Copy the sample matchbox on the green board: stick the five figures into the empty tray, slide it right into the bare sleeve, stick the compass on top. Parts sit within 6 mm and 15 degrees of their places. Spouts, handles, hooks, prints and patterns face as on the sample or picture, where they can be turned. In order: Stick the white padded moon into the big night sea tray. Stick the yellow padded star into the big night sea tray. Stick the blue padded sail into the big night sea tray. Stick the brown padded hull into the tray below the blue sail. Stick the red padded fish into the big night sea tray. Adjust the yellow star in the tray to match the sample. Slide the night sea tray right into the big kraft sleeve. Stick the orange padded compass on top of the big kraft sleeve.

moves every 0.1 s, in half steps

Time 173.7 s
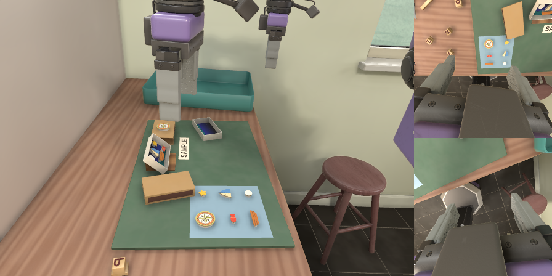C531 R548554452500600500518500598094e607475397 L492545350500600500518500598094e563488306

R500500500500500500460
R494502496500494500460e502498508 L498504490
R482504489500482500460e505494520 L495508476
R459510476500460500475e499494530 L491520444
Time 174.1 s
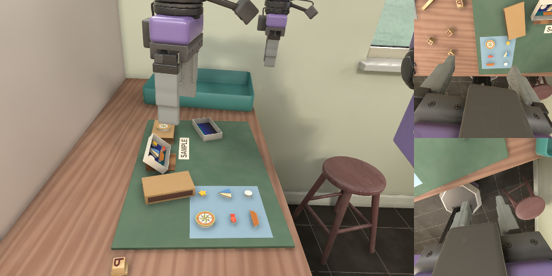C531 R546554451500600500512500599032e607474398 L492545348500600500518500598094e564488305

R434516461500436500500 L484534407
R410522446500414500500 L478546377
R395526435500400500500 L472554359
R395526435500400502500 L473554355
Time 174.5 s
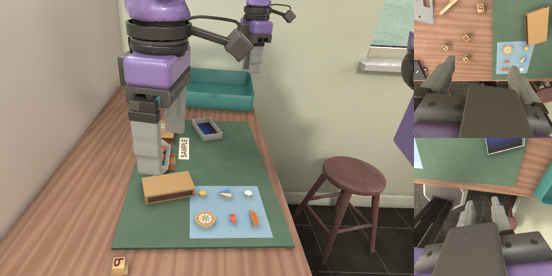C531 R531558441501600500460500592030e602475404 L488554327500600500518500598094e564486294

R407524442500408502500e447526526 L476552361
R430518457500430502500 L481542385
R455510472500456502500 L488530417
R479504487500478502500 L492518452
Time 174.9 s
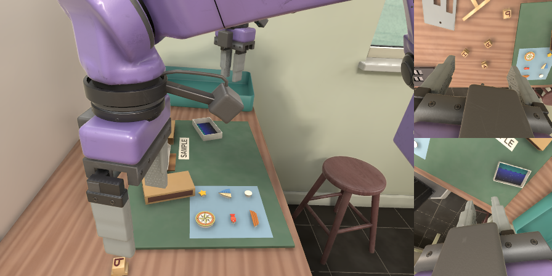C531 R519561434500600500428500569030e594479408 L485561307500600501518499598094e563487282

R492502496
hold
L500498500
hold
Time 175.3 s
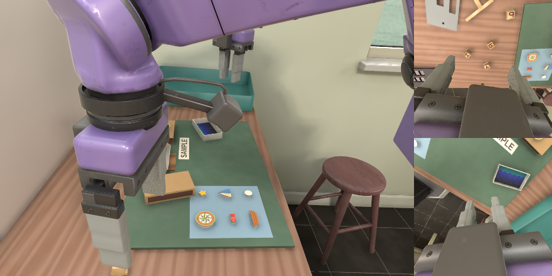C531 R518561434500600500426500567030e594480408 L484561306500600500518500598094e562488281

hold
hold
R502506492500488500500
R505516480500474500500
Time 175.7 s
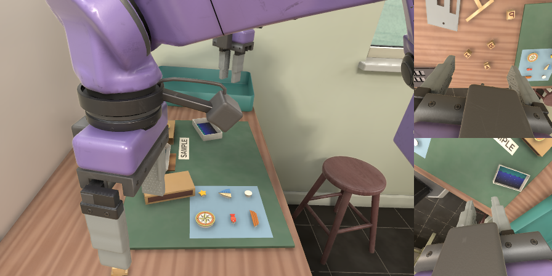C531 R518562433500600500424500565030e594480408 L484561306500600500518500598094e562488281

R510532458500450500500
R515546441500428500500
R517558425500408500500e504496496
R520566415500396500500e500500498
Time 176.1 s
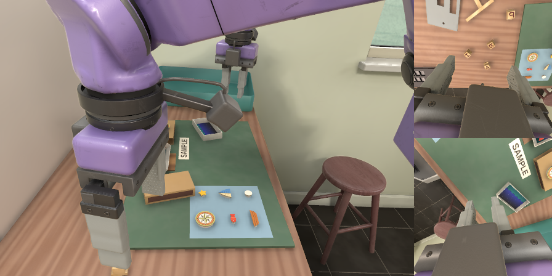C531 R521570422500600500403500525030e595479408 L484561306500600500518500598094e562488281

R520568411500390500500e496502500
R520568411500390500500e492506506
R520568411500390500500e486508507
R520570411500390500500e480514507
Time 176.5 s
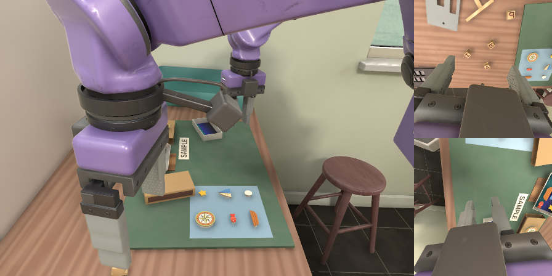C531 R524583406500600501409500458030e594480408 L484561306500600500518500598094e562488281

R522568411498390500500e474518507
R520568411498390500500
R520568411500390500500
R520568413500392500500
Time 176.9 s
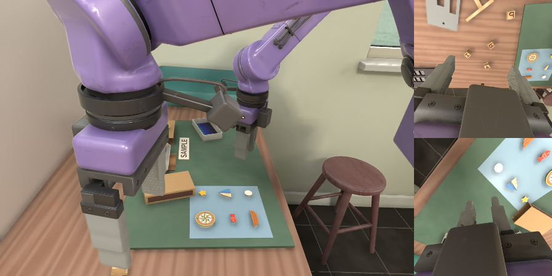C531 R528595390500600501456501410030e589484409 L484561306500600500518500598094e563488281

R520560421500402500500
R515550431498418500500
R510534452498444502500
R507522472498466502500
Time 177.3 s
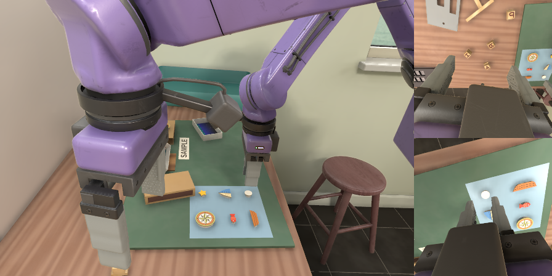C531 R531604379500600500502500400030e582489408 L484561306500600500518500598094e563488281

hold
L502500500
R500500500500500500500
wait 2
R500506500
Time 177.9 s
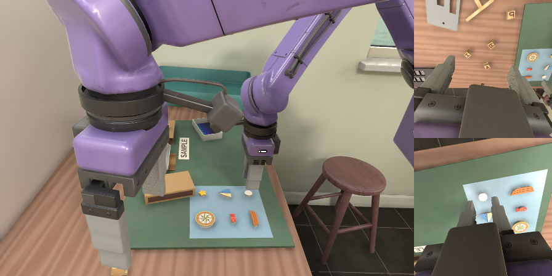C531 R531605378500600500506500400030e582490408 L484561306500600500518500598094e563488281

R500516500
R500532502e487516487
R500544502e481522485
R500544502e481524485
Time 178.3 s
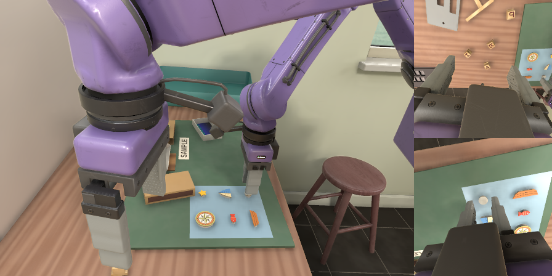C531 R531609378500600500506500400030e580492406 L484561306500600500518500598094e563488281

R500538500
R500522500
R500510500500500500485
R500502500
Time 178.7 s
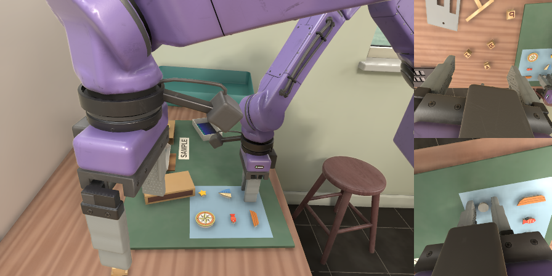C531 R531614378500600500506500400017e578495405 L484561306500600500518500598094e563488281

hold
hold
R500498500
R500490500
R500478502
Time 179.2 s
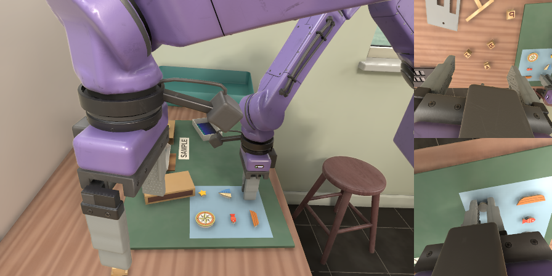C531 R531613378500600500506500400017e578495405 L484562306500600500518500598094e563488281

R498460508500506500500
R495450516500516500500
R488454539500538500500
R483470563500560500500
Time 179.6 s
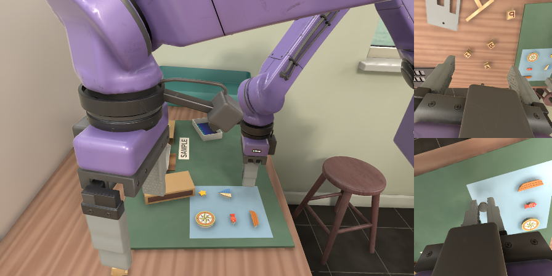C531 R529606383500600500492500400017e581490408 L485561306500600500518500598094e563488281

R474486591500582500500
R469496607500598500500e501498514
R465498614500608500500e495502512
R465500616500610500500e491508512
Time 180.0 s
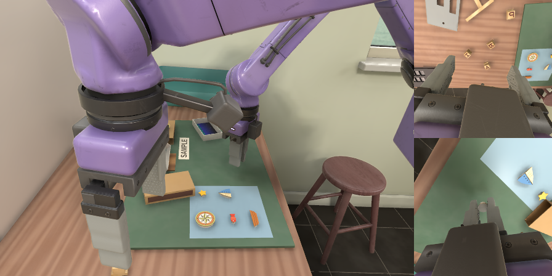C531 R524605401500600500437500423017e582489411 L484561306500600500518500598094e563488281

R465500616500610500500e487512515
R467500619500608500500e483518515
R467500619500608500500
R465500616500610500500
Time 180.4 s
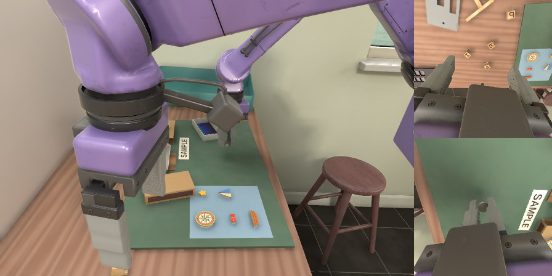C531 R518605422500600499402500480017e579492414 L484561306500600500518500598094e563488281

R467500617500610500500
R467500617502610500500
R467500617502608500500
R465500616502608500500
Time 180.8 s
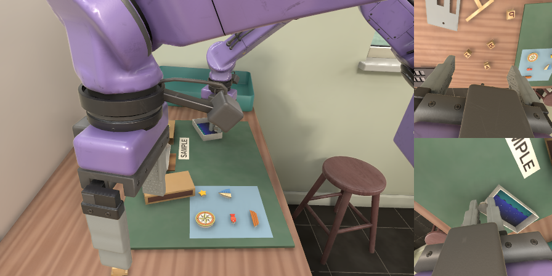C531 R511605443500600500411500546017e575498419 L484561306500600500518500598094e563488281

R465500616500608500500
R467500611500604500500
R474500593500588500500e479550531
R481500571502566500500
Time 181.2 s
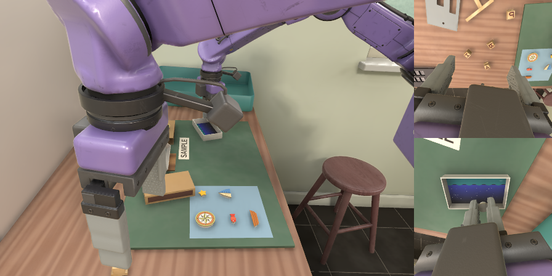C531 R506605462500600499453501588017e570507426 L484561306500600500518500598094e563488281

R488498541502540500500
R495498520
R498500506500506500500
R500500502
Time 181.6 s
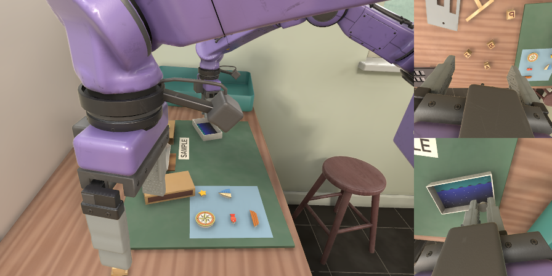C531 R505605465500600500464500593017e569511428 L484561306500600500518500598094e563488281

hold
hold
R502504498
R502510496
R502520496
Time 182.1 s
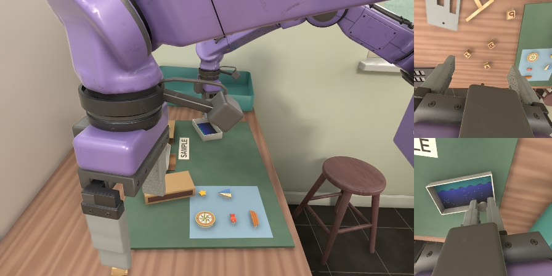C531 R505605465500600500464500593017e569511428 L484561306500600500518500598094e563488281

R500530498
R500536500
R500538500
R500530500
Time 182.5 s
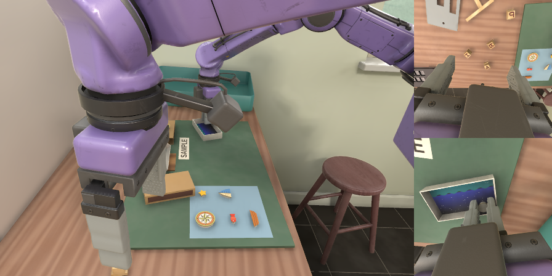C531 R505611465501600500464500593017e568514428 L484561306500600500518500598094e563488281

R500520500
R500510500
R500504500500500502503
hold
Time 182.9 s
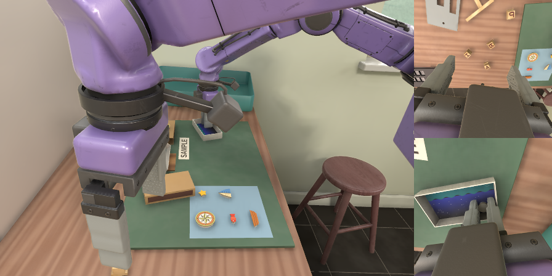C531 R505614465500600500464500593020e567516429 L484561306500600500518500598094e563488281

R500498500
R500492500
R500484500
R500478498
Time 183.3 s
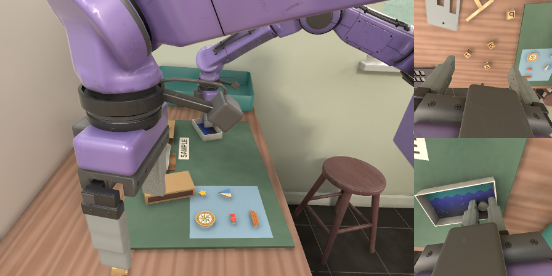C531 R505613465500600500464500593020e567515429 L484561306500600500518500598094e563488281

R500478496498500500500
R499486488490500504500
R495492480482500507500
R493498474475500511500
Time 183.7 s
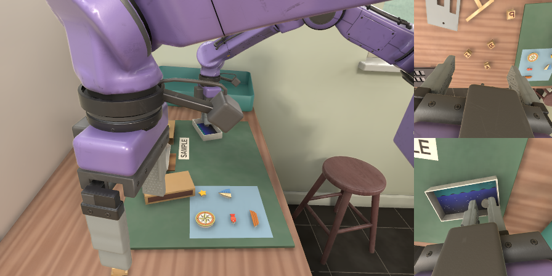C531 R505610463498600495464504593020e569512430 L484561306500600500518500598094e563488281

R495498474473500513500
R497502480480500509500
R499506488
R498510494496500502500
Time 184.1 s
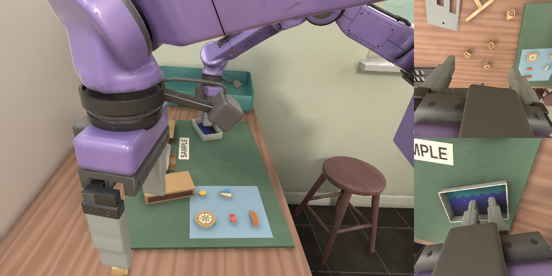C531 R504610460492598482464514592020e571512435 L485561306500600500518500598094e563488281

R500512498
hold
hold
hold
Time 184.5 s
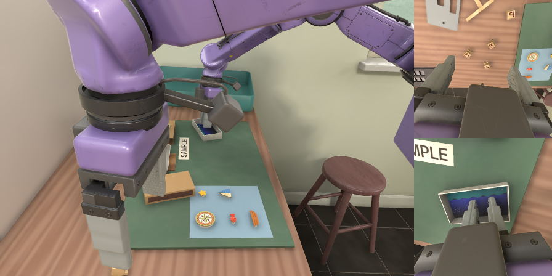C531 R504611459492598482464514592020e570512435 L485561306500600500518500598094e563488281

R500506500
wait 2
R500498500
R500488500
R500474496
R501460488500502500500e505474480
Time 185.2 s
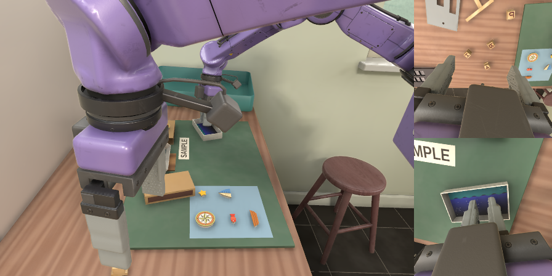C531 R504609459492598482464514592020e571511435 L484562306500600500518500598094e563488281

R500464460502504498500e504468462
R499476428504508496500e501466442
R499490390506512494500e498468418
R500496372506514492500e502470410
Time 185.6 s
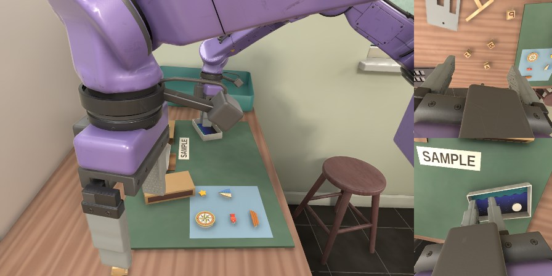C531 R503605445493599485469512594020e571505426 L484561306500600500518500598094e563488281

R501500400506510494500e506478454
Re513484515
R501500488500502500500e517490561
Re519496575
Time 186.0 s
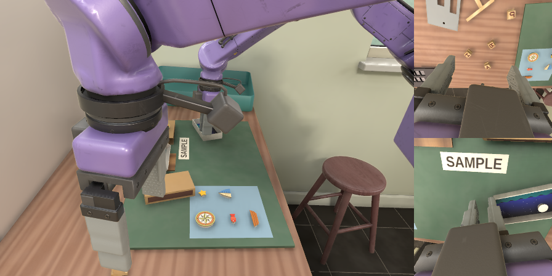C531 R504605436494599487473511596020e573502424 L484561306500600500518500598094e563488281

R500500502e518502577
Re518510577
Re519516575
Re519524575
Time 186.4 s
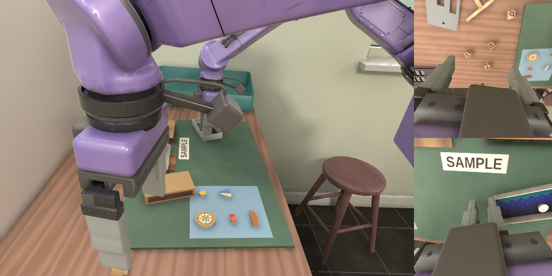C531 R504605435494599487473511596020e576503437 L484562306500600500518500598094e563488281

Re519528573
Re521534571
R498498492500500500512e515536559
R498498446504506498500e499516512
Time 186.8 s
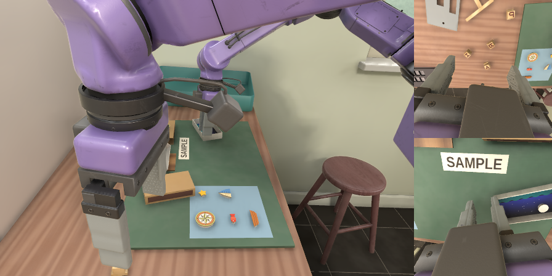C531 R504605435494599487473511596032e579508450 L485561306500600500518500598094e563488281

R499498392506512496500
R499500352508516494500
R499500338508518494500
R501500338510518492500
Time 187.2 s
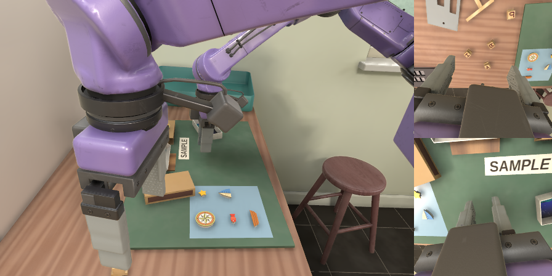C531 R503604410496600493483507598032e574506438 L484562306500600500518500598094e563488281

R501500342508518494500
R501500350508516494500e473506389
R502500362508516496500e479514401
R501500392506512496500e486516421
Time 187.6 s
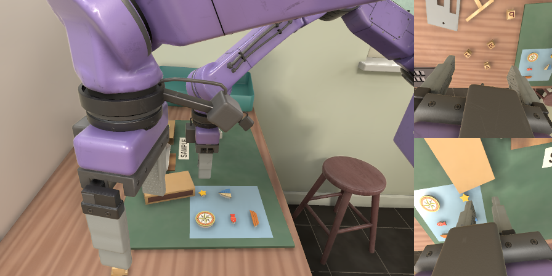C531 R503605384499600499493501600032e569506418 L484561306500600500518500598094e563488281

R501500426504508498500e492512446
R500500462
hold
hold
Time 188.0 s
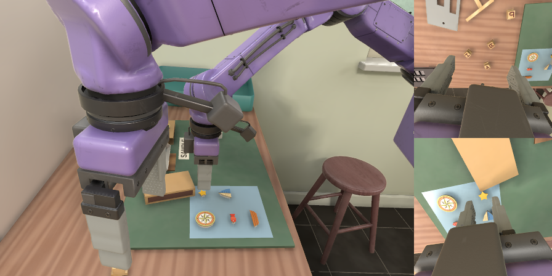C531 R503605377500600500496500600032e568508410 L484561306500600500518500598094e563488281

hold
hold
R500506502 L500500500
R500516502500498500500
R500532502500496500500
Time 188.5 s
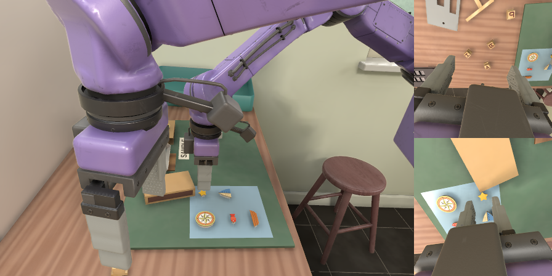C531 R503606377500600500495500600032e568509410 L484561306500600500518500598094e563488281

R500542500
R500544500
R500536500
R500522500
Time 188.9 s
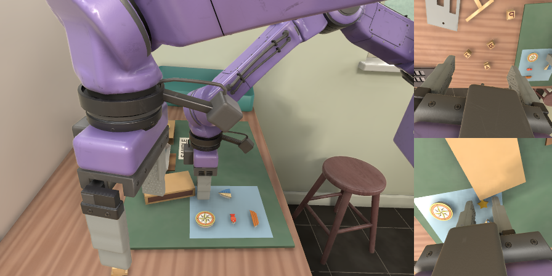C531 R503613377500600500494500600032e566513410 L484562306500600500518500598094e563488281

R500510500500500500486
hold
hold
R500500500500500500497
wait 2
R500498500500500500496
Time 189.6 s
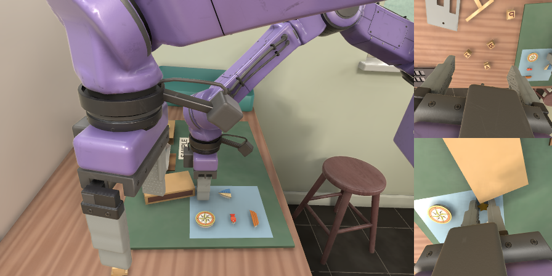C531 R503614377500600500494500600019e566513409 L484561306500600500518500598094e563488281

R500490500500500500508
R500478502
R502462506500506500500
R503450514500514500500
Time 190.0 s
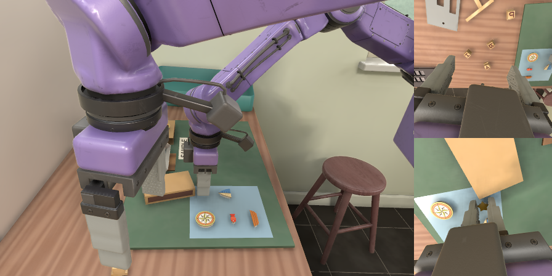C531 R503610377500600500496500600019e567511410 L484562306500600500518500598094e563488281

R504456534500536500500
R506470554500560500500
R509486574500584500500
R510494589500600500500
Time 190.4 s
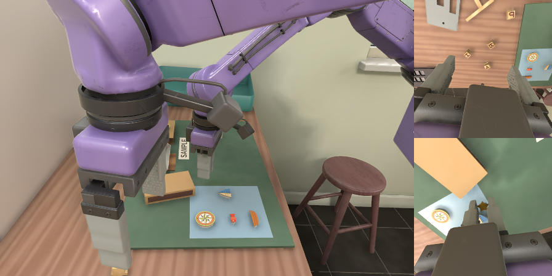C531 R504605387500600500534500594019e570505412 L484561306500600500518500598094e563488281

R512498597500608500500e517472521
R511500599500610500500
R512500597500610498500
R510500597500610500500
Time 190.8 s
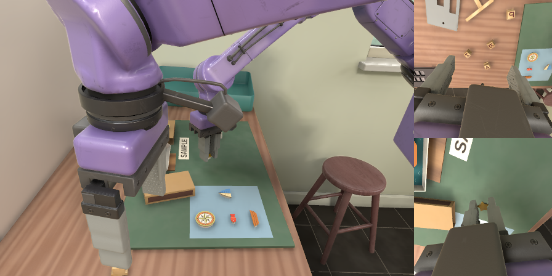C531 R506605405500600500585500552019e573500415 L484561306500600500518500598094e563488281

R512500597500608500500
R511500599500608500500
R511500599500608500500
R511500599500610500500
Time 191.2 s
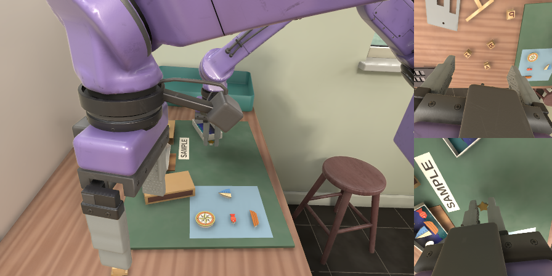C531 R508605422500600500599500487019e575498417 L484561306500600500518500598094e563488281

R512500597500610500500
R512500597500610498500
R512500595500608498500
R510500591500602500500e495510520
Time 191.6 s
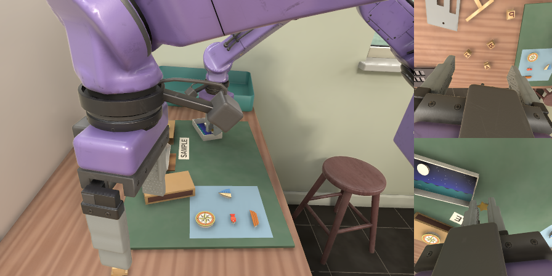C531 R510605439500600499569499428019e574499419 L484561306500600500518500598094e563488281

R508500576502586500500e495508518
R507500560502566500500
R504500536502542500500
hold
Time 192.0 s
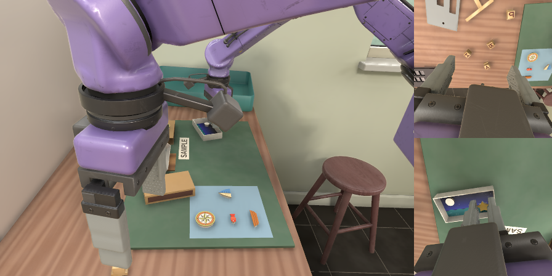C531 R511605449500600500537500407019e574500422 L484561306500600500518500598094e563488281

R500500504500506500500
hold
hold
R500498500500500500500
hold
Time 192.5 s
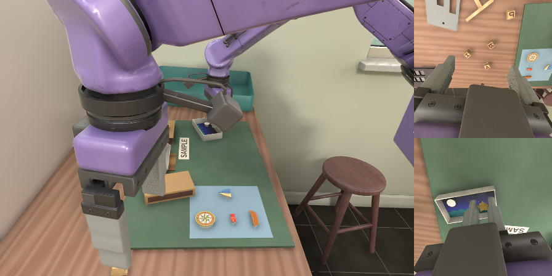C531 R511605449500600500536500407019e573500422 L484561306500600500518500598094e562488281

R500500500
R500504500
R500510500
R500520500
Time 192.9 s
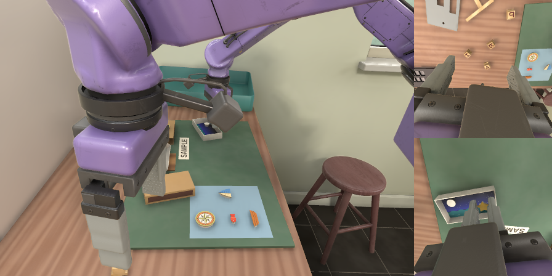C531 R511605449500600500536500407019e573501422 L484561306500600500518500598094e562488281

R500530500
R502536500
R502536500
R502528500
